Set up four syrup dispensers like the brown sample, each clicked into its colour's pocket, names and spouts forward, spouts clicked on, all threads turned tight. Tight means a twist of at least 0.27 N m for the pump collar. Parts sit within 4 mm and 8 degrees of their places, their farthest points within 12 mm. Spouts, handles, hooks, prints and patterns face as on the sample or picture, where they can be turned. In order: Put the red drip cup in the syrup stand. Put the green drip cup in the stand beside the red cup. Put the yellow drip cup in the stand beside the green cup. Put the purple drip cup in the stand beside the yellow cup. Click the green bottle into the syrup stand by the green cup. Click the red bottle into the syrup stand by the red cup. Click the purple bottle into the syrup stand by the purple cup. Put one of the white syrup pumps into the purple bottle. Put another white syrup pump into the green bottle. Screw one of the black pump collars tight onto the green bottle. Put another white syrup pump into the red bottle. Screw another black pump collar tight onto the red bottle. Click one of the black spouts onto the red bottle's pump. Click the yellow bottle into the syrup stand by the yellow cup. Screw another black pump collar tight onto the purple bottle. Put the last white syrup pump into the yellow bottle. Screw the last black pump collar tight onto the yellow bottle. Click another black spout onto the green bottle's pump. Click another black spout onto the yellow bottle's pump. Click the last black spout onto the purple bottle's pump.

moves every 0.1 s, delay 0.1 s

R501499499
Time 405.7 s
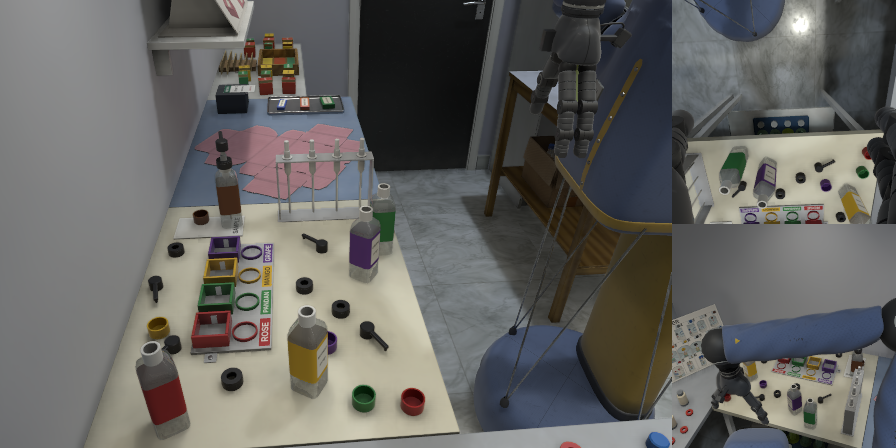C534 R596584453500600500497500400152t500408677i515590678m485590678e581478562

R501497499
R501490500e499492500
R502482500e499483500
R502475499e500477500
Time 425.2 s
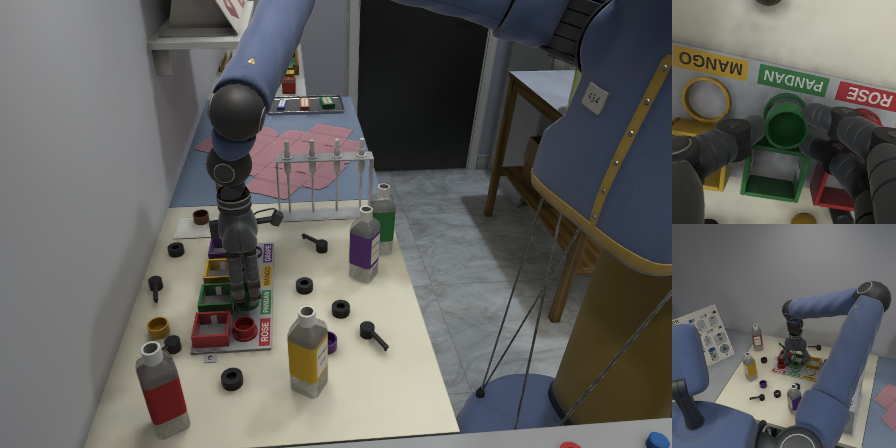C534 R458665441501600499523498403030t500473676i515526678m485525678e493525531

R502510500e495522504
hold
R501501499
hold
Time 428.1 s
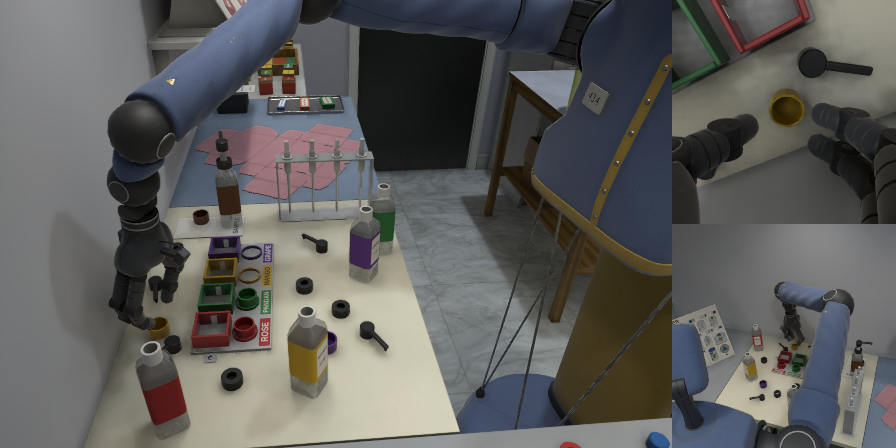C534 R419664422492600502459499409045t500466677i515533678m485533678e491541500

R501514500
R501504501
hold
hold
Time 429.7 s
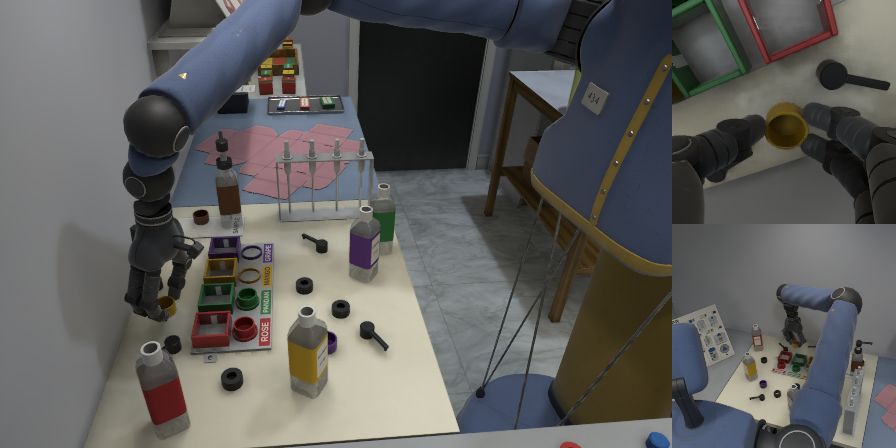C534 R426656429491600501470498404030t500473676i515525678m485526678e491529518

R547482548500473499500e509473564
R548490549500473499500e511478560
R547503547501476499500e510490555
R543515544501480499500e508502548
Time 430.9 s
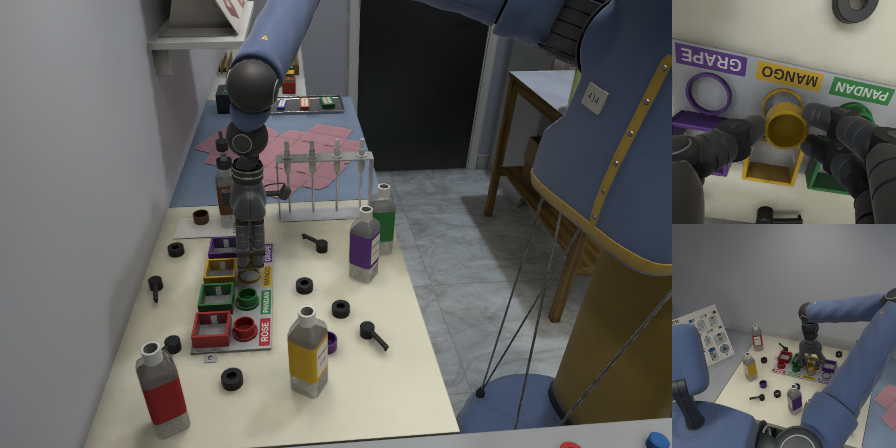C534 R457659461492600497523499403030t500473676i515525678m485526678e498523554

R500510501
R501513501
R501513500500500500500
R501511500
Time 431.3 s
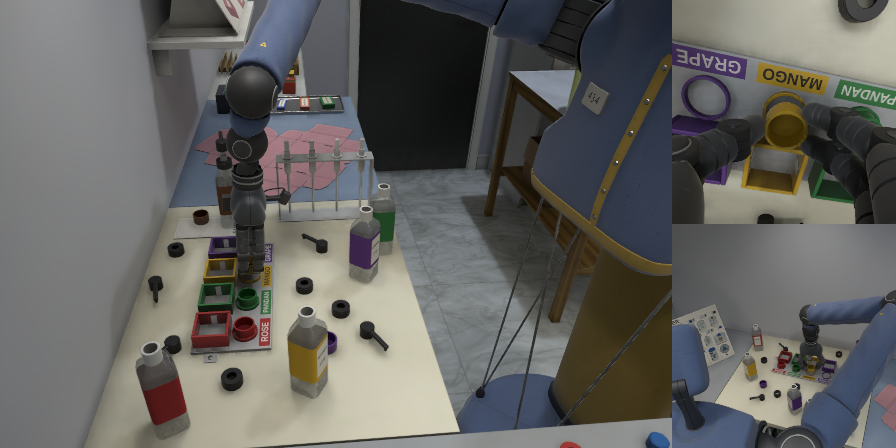C534 R457664461493600497523499403030t500473676i515525678m485526678e496526553

R501509500
R501505499
hold
hold
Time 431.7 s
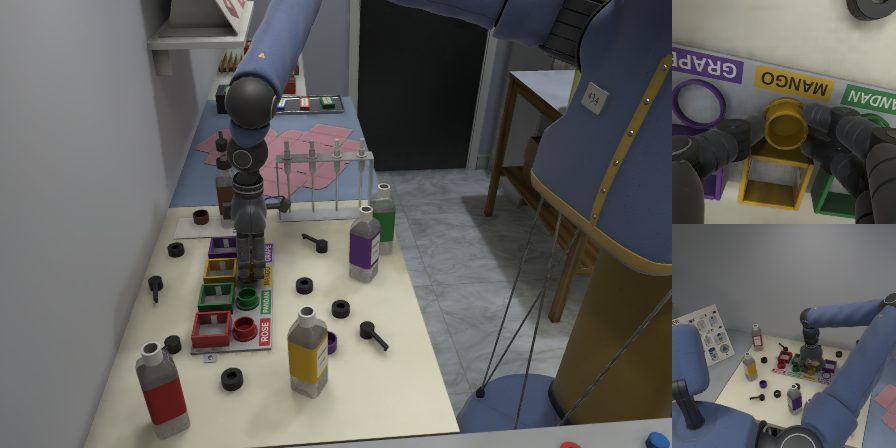C534 R456667461493600497523499403030t500473676i515525678m485526678e496528553

hold
Rt500504499i500498499m500497499
Rt500499500i500499500m500499500
R502498500t500499500i500502500m500502500
R502496500t500498500i500503500m500503500
R501489499t500497500i500504500m500504500e501494500
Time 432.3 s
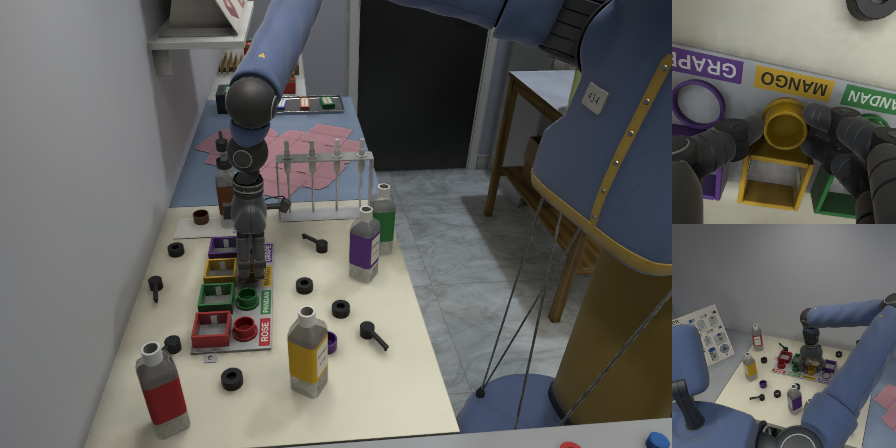C534 R457667461493600497523499403033t500471677i515527678m485528678e496528553

R502480497t500495500i500506500m500505500e503487501
R508470491500497500500
R516466482501493499500t500497500
R527469467501489498500
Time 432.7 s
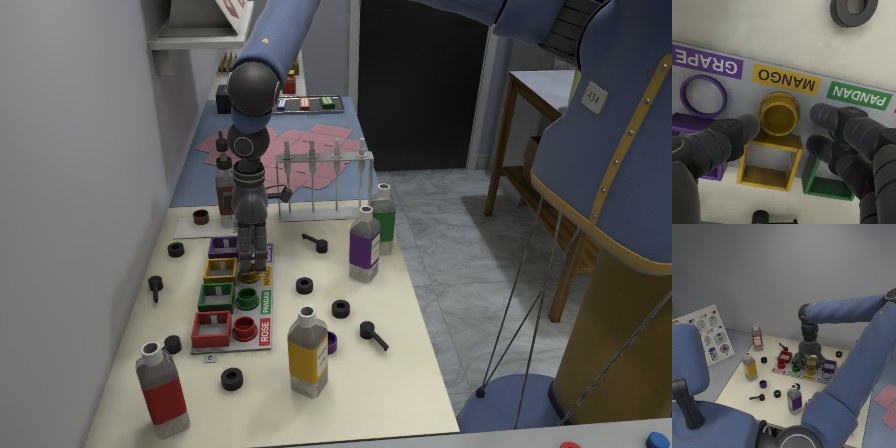C534 R459657458493600497527499404043t500466677i515532678m485532678e498521552

R538477454502486498500e497485464
R543483447502483498500e497485455
R545486445502481497500e497488452
R545490446501482497500e498492453
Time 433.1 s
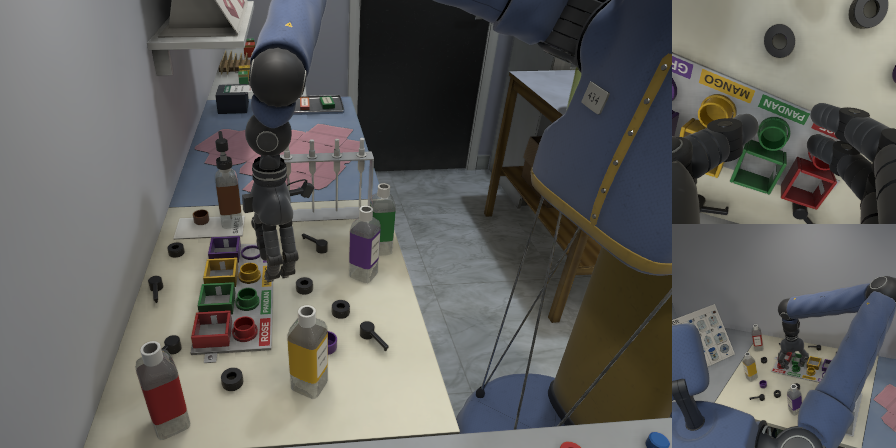C534 R476649438497600498549500413044t500466677i515532678m485533678e497514535

R544493448501483497500e498496453
R543502449500485497500e498503452
R539511453500488498500e497509454
R528520467500493499500e496516465
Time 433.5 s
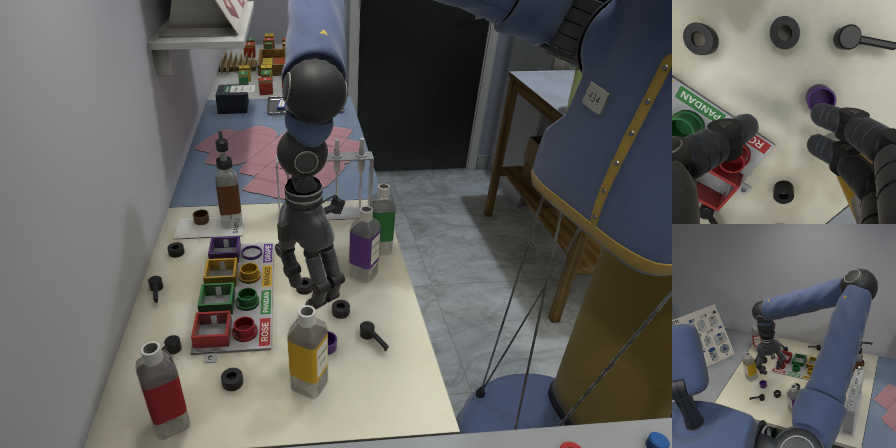C534 R493650417500600499567499425044t500466677i515532678m485533678e496513514

R517521481e495519480
R507514493e496515493
Re498506499
R501499500
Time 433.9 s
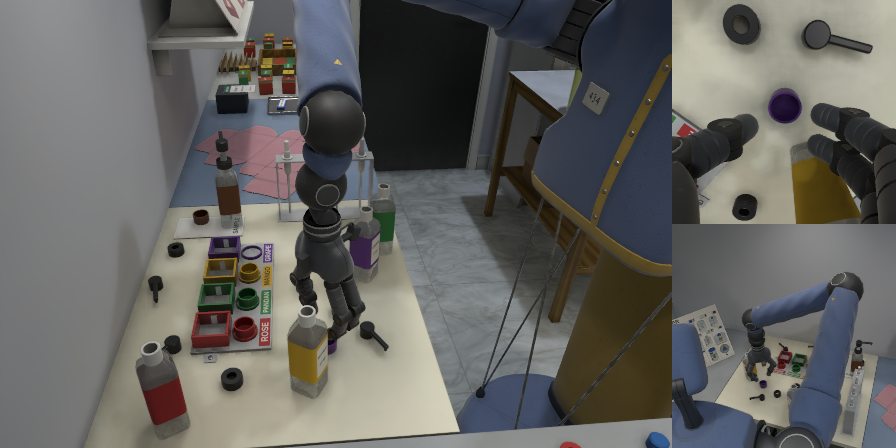C534 R497656412501600499568499427044t500466677i515533678m485533678e495518508

hold
R502501499
R502512500
R502523501
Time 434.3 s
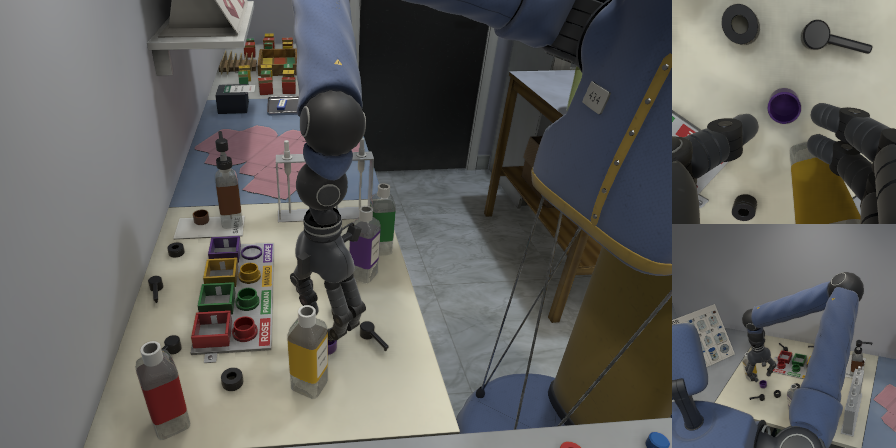C534 R497658412501600499568499427044t500466677i515533678m485533678e494519508

R502529501
R502526501e496518495
R502515500
R502504499
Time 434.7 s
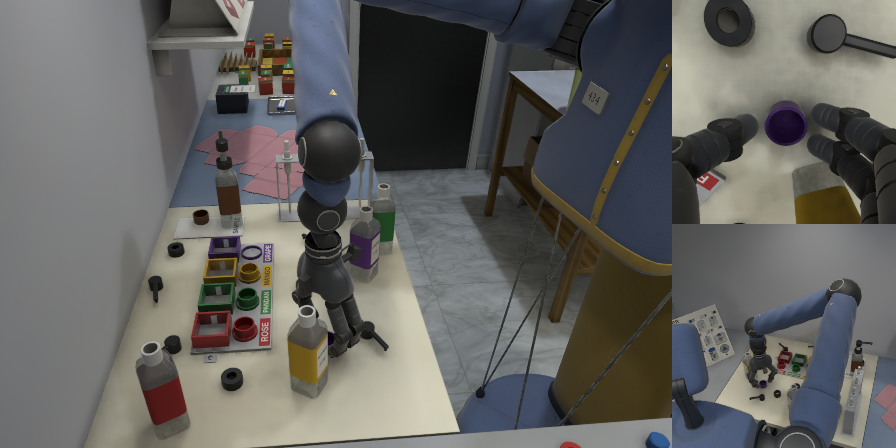C534 R498669412501600499568498427044t500466677i515533678m485533678e493526506

R501499499
hold
Rt500504500i500497500m500496500
Rt500512500i500489500m500488500
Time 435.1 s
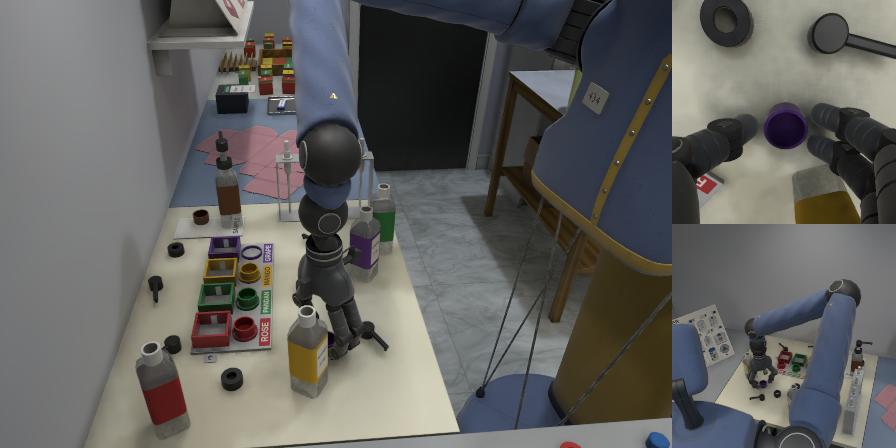C534 R498669412501600499568498427043t500467677i515532678m485532678e493526506

R500499500t500512500i500489500m500488500
Rt500501500i500500501m500499500
Rt500502498i500500499m500499498
R501499499t500506497i500497498m500496498
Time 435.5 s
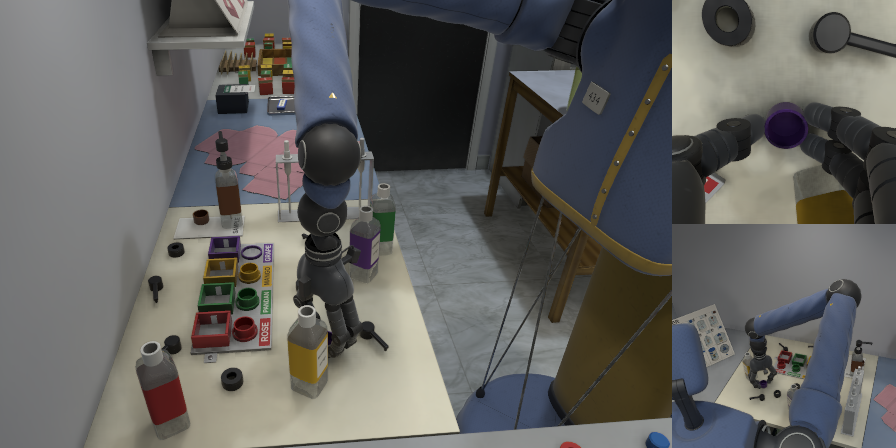C534 R497669412501600498568498427032t500472677i515527678m485527678e493526507

R501497499t500507497i500495498m500495498
R500489501t500506498m500495499
R498480505t500506499i500495499m500494499
R491472517500502500500
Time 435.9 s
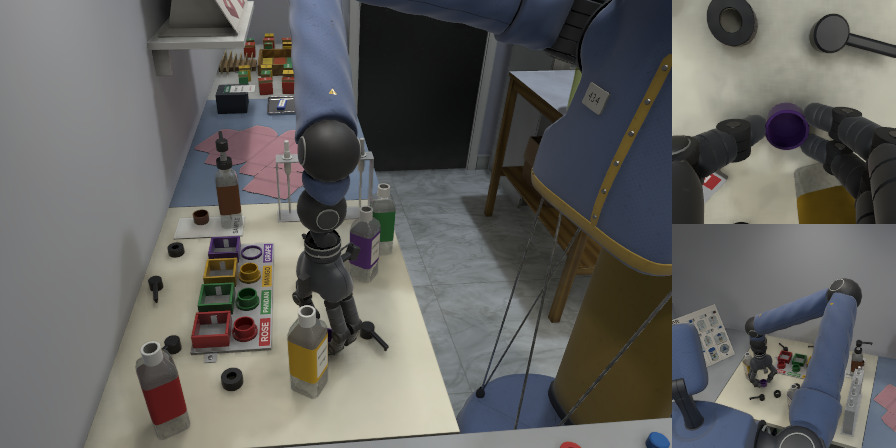C534 R497665413501600498568498427030t500474676i515526677m485526678e493523509

R483469530500504500500e503482536
R474471544500508500500e504482547
R469478551500510500500e505488551
R466484555501513500500e505494554
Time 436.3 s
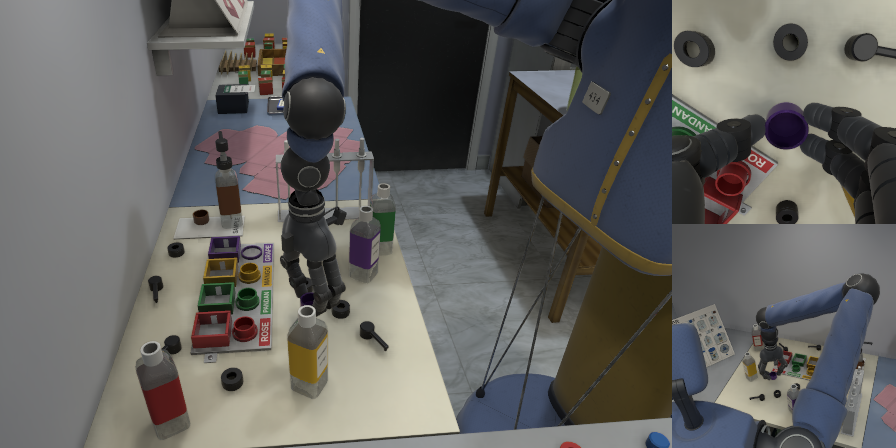C534 R487654430500600498561498421030t500473676i515526678m485526678e495516527

R466489556501514500500e506498552
R466491557501514500500e507500551
R467493556501514500500e508502549
R467495556500514500500e509504546
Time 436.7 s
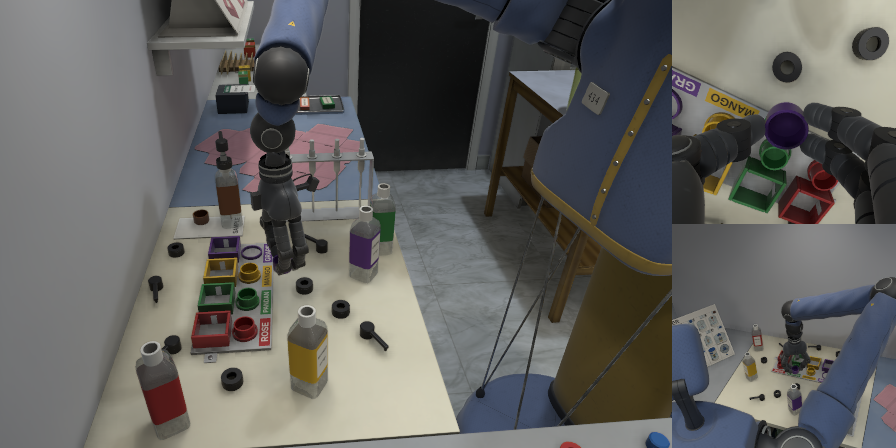C534 R472650454500600498543498410030t500473676i515526678m485526678e499515550

R467499555500514500500e507517546
R468507554501513500500e505528545
R470515550501510500500
R479520536501507501500
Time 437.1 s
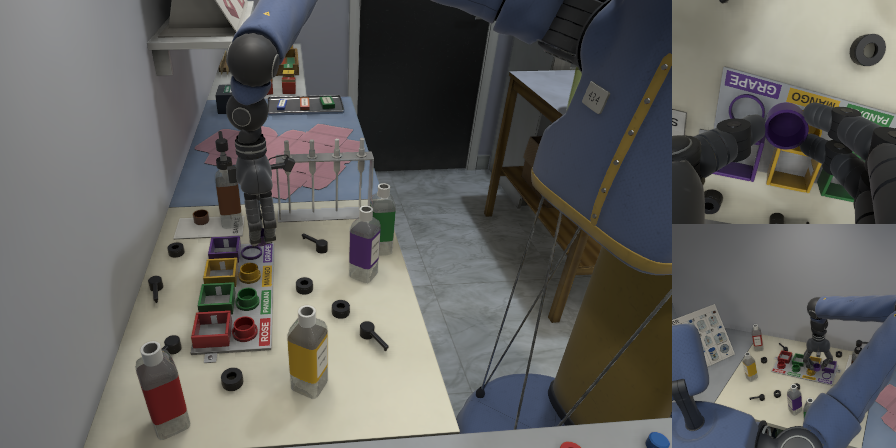C534 R458653477501600498526498404030t500473676i515526678m485526678e502523568

R488520520
R496513508501501501500
hold
hold
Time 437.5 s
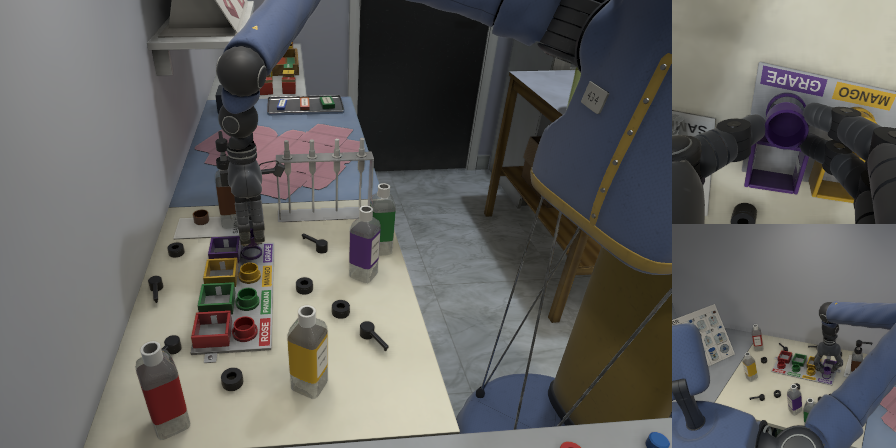C534 R455659483500600498523498403030t500473676i515526678m485526678e502527571

R502498499
R501500499
R500504498
R499509497
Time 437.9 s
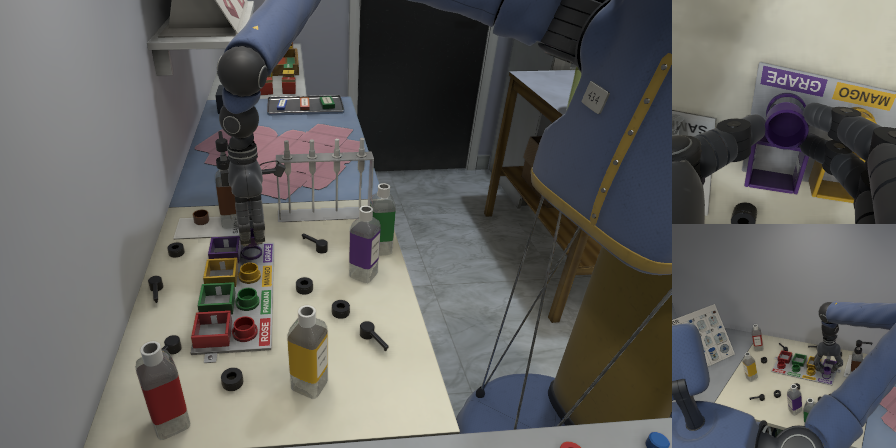C534 R455660483500600498523498403030t500473676i515526678m485526678e502527571

R500512498
R500513499
R501511499e497508497
R501509499e498506498
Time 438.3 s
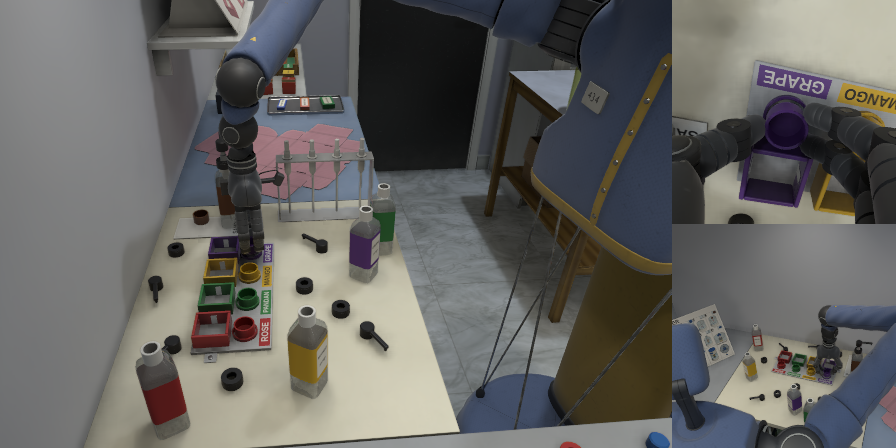C534 R454666482500600498523498403030t500473676i515526678m485526678e500531569

R501505499e498505497
hold
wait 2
Rt500504499i500498499m500497499
Rt500499500i500499500m500499500
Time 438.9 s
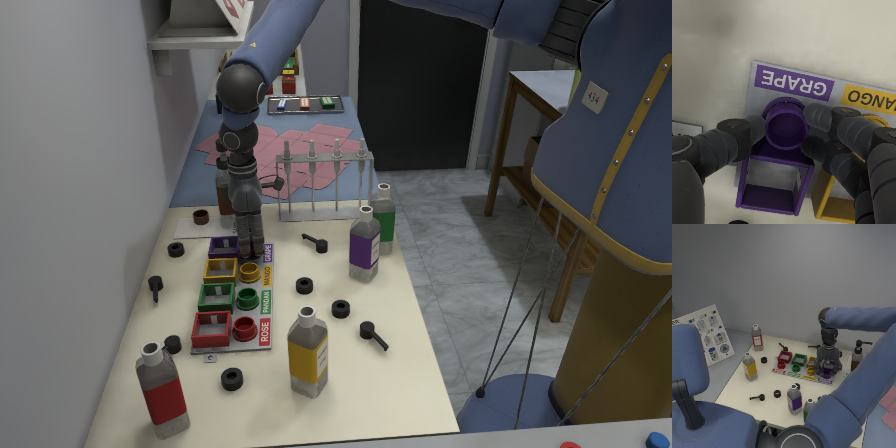C534 R454667482500600498523498403031t500473677i515526677m485526678e500531569

R502498500t500498500i500502500m500502500
R502496500500500499500t500497500i500503500m500503500
R501489500t500497500i500504500m500504500
R502481499t500495500i500505500m500505500
R506471499500497501500
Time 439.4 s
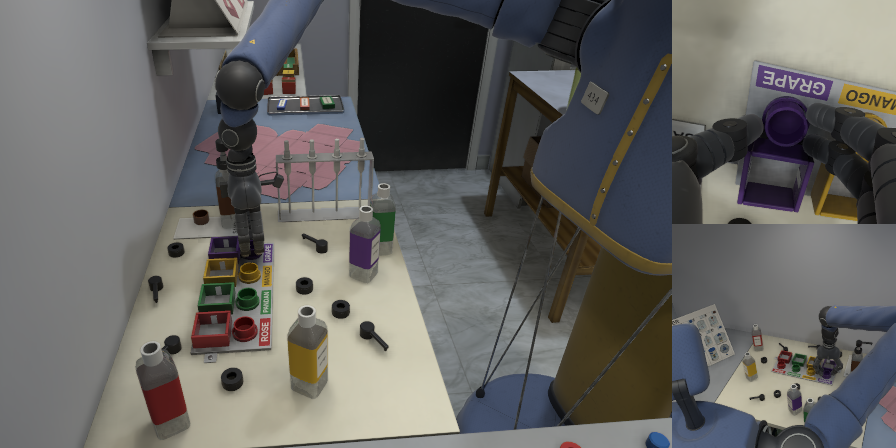C534 R454664482501600498523498403039t500469677i515530678m485530678e501529570

R513463499500492501500t500497500e508480508
R528458501500486500500e512474512
R542457502500481500500m500501500e516471517
R550458502500477500500
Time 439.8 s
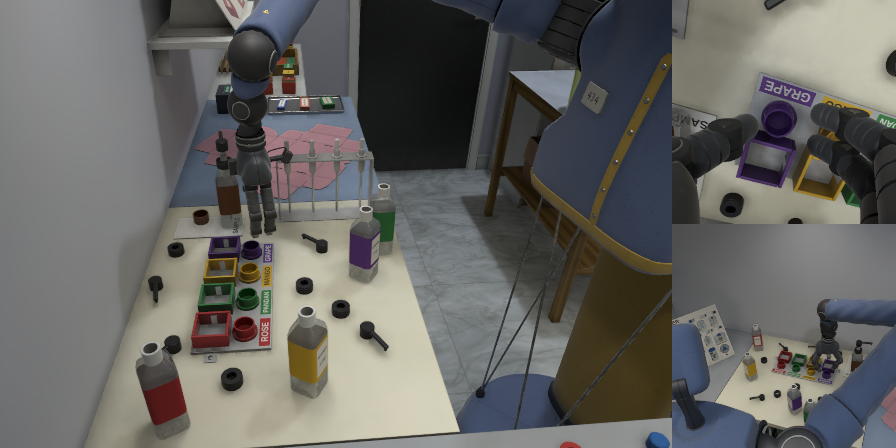C534 R465648483500600498541498409044t500466677i515532678m485533678e507519576

R552459503500475499500
R553461503501474499500
R554462502501472499500e518476515
R554464502501472499500e518476514
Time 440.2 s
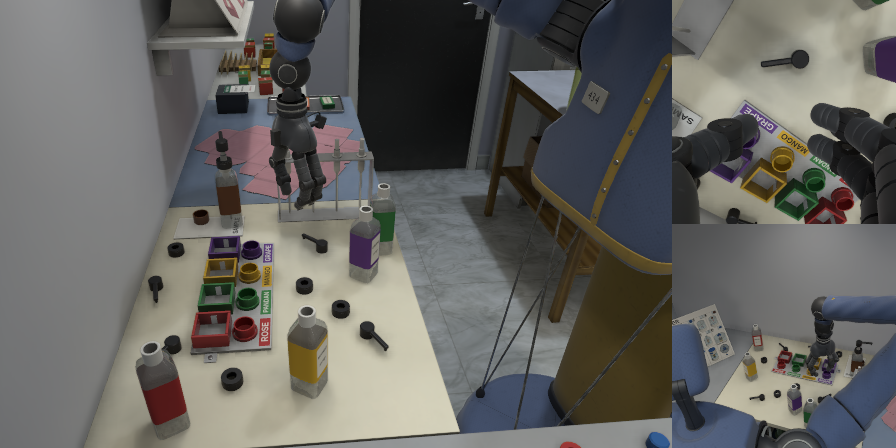C534 R486632484499600498572499430045t500466677i515532678m485533678e515508584

R555464502500472498500e519478514
R557467502500473498500e518481515
R560471503500474499500e518483513
R561482503501477499500e513488510
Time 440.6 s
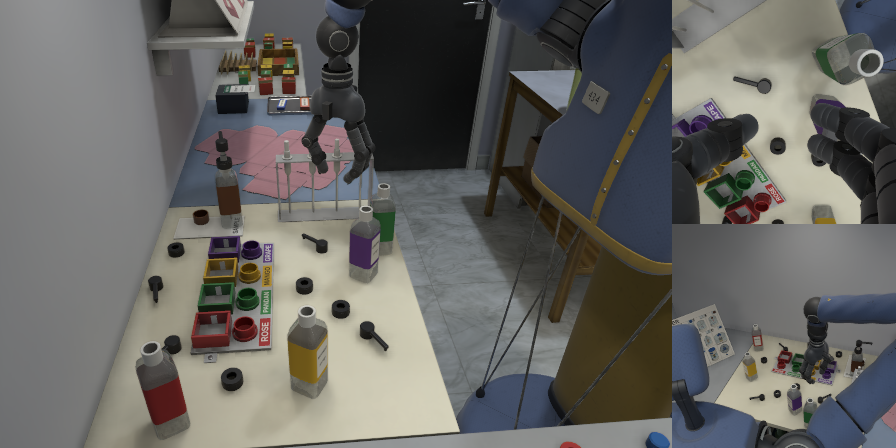C534 R510619486500600498593500463045t500466677i515532678m485533678e523498589

R558494503501480499500e507495506
R542508502500486498500e501503503
R524515501500492498500e495509501
R511513500
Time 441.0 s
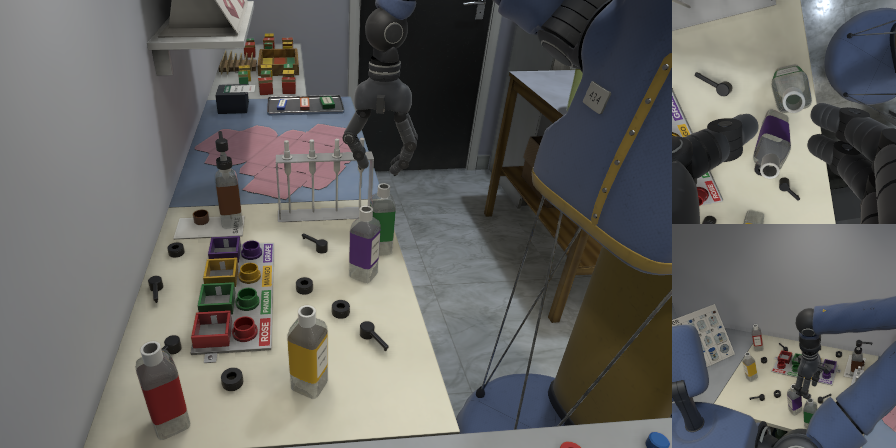C534 R527621487501600499599499483045t500466677i515532678m485533678e524497589

R505504499500499499500
hold
R502498499
R501501499t500504500i500497500m500496500
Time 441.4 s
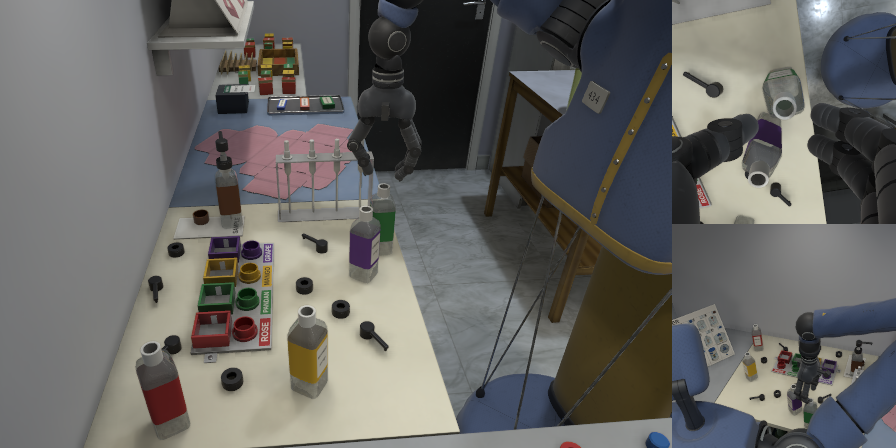C534 R528622487501600499599499484045t500466677i515532678m485533678e523498589

R501512502t500505500i500496500m500495500
R501524504501500501500t500505500i500496500m500495500
R501529504t500501500i500500501m500499500e490518498
R501527501t500506499i500497500m500496499e490517497
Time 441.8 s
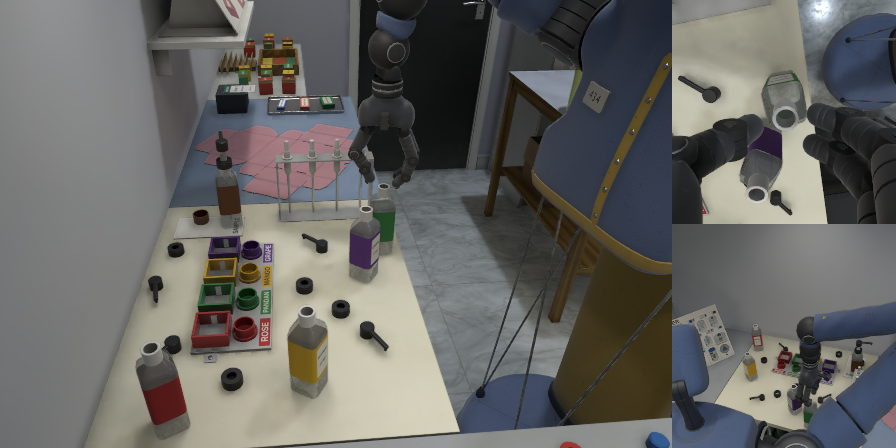C534 R528631489501600500599499484036t500471677i515529678m485528678e519503588

R501515499t500501500m500498500
R502504499t500505499i500496499m500496499
Rt500499500i500499500m500500501
hold
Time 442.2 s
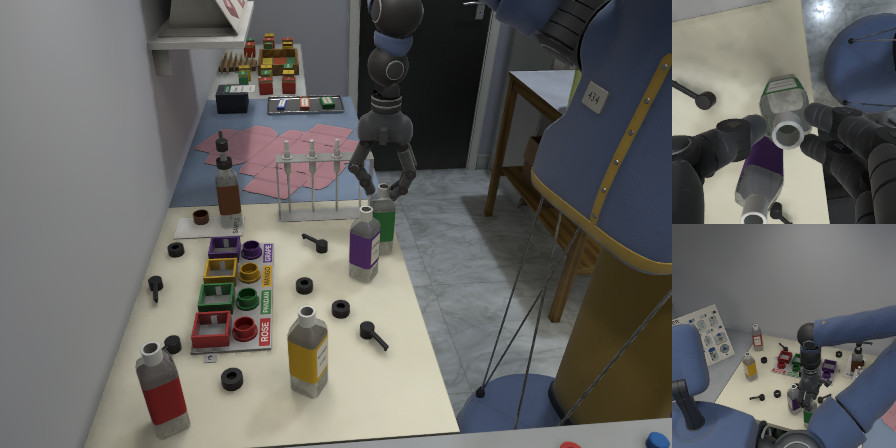C534 R528635489501600500599499484029t500474676i515526678m485525678e518505587

Rt500503501i500497501m500497501
Rt500511501i500489501m500488500
Rt500511500i500488500
Rt500508498i500493498m500492498
